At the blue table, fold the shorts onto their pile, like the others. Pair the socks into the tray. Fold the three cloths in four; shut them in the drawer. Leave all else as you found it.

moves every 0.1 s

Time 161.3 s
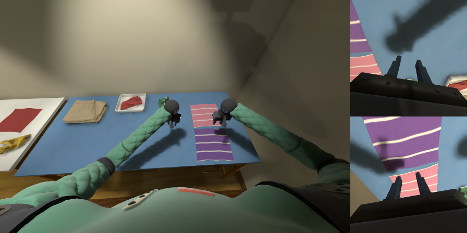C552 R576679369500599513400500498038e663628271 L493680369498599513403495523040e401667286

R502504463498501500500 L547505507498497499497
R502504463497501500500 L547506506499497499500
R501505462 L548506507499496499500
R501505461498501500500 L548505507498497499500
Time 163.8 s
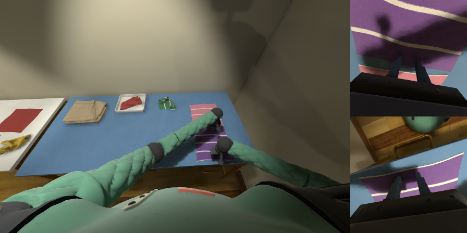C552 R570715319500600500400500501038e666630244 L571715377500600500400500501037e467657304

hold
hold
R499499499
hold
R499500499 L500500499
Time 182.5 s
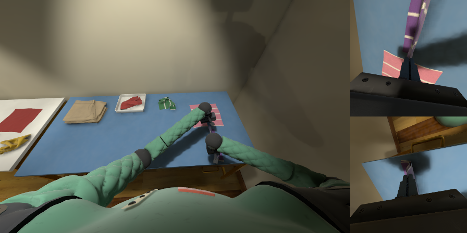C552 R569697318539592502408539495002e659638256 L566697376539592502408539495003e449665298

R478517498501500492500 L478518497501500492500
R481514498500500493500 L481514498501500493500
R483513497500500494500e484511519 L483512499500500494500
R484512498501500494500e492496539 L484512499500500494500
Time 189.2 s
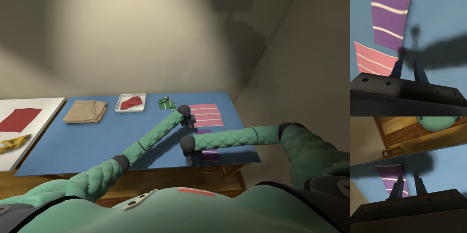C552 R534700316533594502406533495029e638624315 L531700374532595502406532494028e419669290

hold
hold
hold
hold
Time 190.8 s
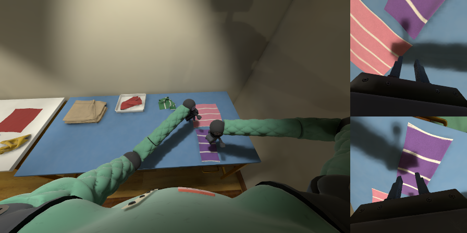C552 R568696342511599507416513447034e669591298 L534699389520598508418521447031e436668295

R536494528498484505500 L503496515498485503500
R535494528498484506500 L502496515498484503500
R533494530499484505500e510480491 L502496514498484503500
R525498534499484503500 L502497514499485503500
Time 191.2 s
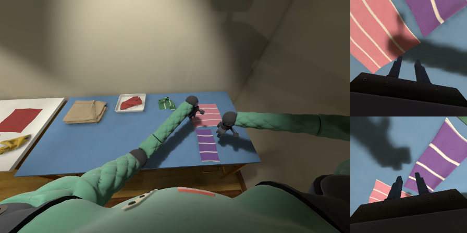C552 R583694355502600506431505428034e676581291 L535698396513599508432515428034e444665298

R517500540499484501500 L502497514499485503500
R512502544499484500500 L502497514498485503500
R510502547499484500500 L503496515498484503500e522486516
R509503546499485499500 L503497514498484503500
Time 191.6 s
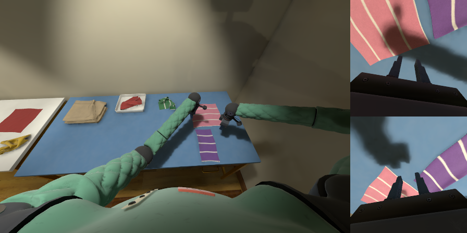C552 R589695372499600504447503415034e673581297 L536697401507599508447511416034e452662301

R509502545499485499500e482505528 L503497513498485503500
R509503545499484499500e481506528 L503499512498485503500
R509502545500484499500e479506529 L503501513498484502503
R509503546500485499500e477507530 L504505513498484501500
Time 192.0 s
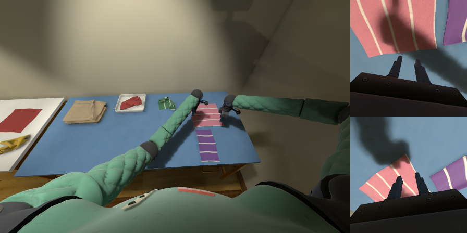C552 R594698394499600502472501404034e666582307 L538698408501600505471505404038e460658305

R509503545499485499500 L504507513498485501500
R509504546499484499500 L505510513498484500500
R508508542500484500500 L505513512499484500500e516480518
R506520535500485500500 L505520511499485499500e511479521
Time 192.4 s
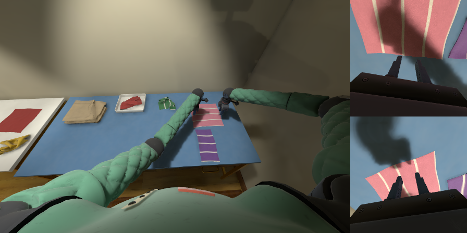C552 R598701414500600500495500400034e656585318 L540703414500600501494501400037e467653309

R504531525500487499500 L503524511499487499500e513479520
R501532512501492499500 L502525506499492499500e511482517
R500524503 L501520500500497500500e504485515
R500512498 L499510498e503488512
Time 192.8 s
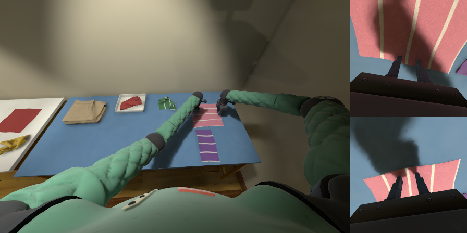C552 R599714421500600500507500400034e649592323 L542714417500600500507500400037e468648313

L498502498
R500498498
hold
R499499499
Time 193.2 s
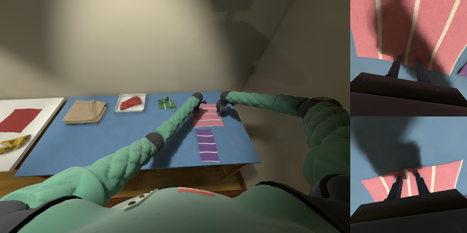C552 R600715421500600500507500400034e648593323 L542715417500600500507500400037e467648314

R499501499 L499501500
R499504499 L499503499
R499505499 L499504498
R499504499 L499505498
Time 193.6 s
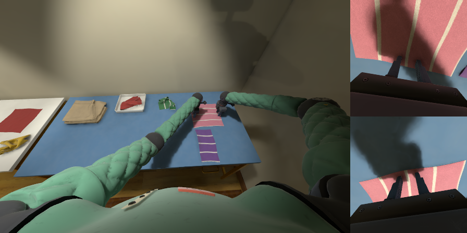C552 R600717421500600500507500400034e648594324 L542717417500600500507500400037e467648313

R499503498 L499503499500500500497
hold
hold
hold
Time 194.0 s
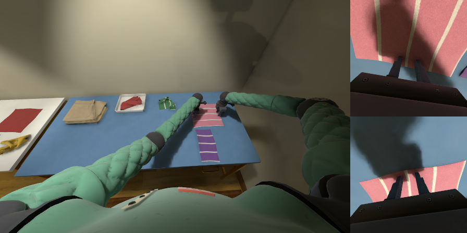C552 R600717422500600500507500400034e647594325 L542717418500600500507500400035e468648315

hold
R499503498500500500496 L499503499500500499496
hold
hold
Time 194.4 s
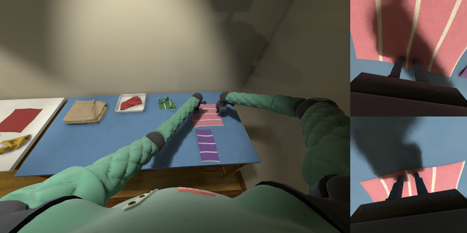C552 R600717422500600500507500400030e647594325 L542717418500600500507500400031e468648315

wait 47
R499503498500500500494 L499503499500500500494
hold
hold
hold
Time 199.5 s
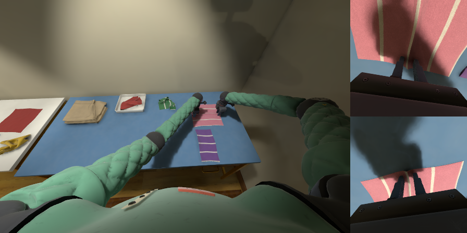C552 R600717422500600500507500400024e647594325 L542717418500600500507500400025e469647315

R499503498500500500497
hold
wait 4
R499503498500500500503
hold
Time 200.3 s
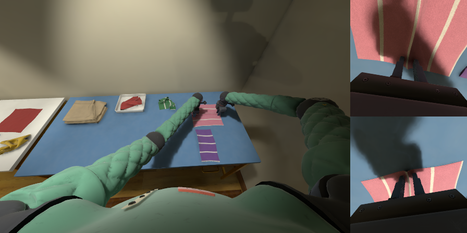C552 R600717422500600500507500400024e647594325 L542717418500600500507500400025e469647315

hold
R499503498500500500497
hold
hold
hold
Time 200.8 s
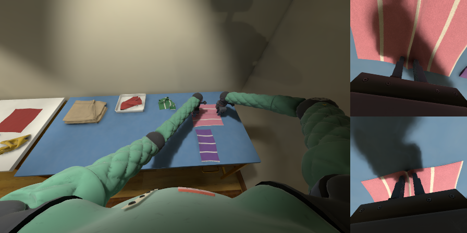C552 R600717422500600500507500400022e647594325 L542717418500600500507500400025e469648315

hold
hold
hold
R499503498500500500503
hold
hold
R499503498500500500497
hold
hold
R499503498500500500509
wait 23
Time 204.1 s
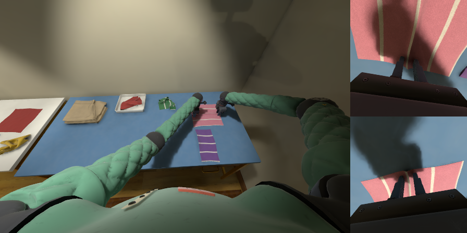C552 R600717422501600500507500400024e647594325 L542717418500600500507500400025e469648315

R499503498500500500494 L498503498500500500494
hold
hold
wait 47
R499503498500500500494 L499503498500500500494
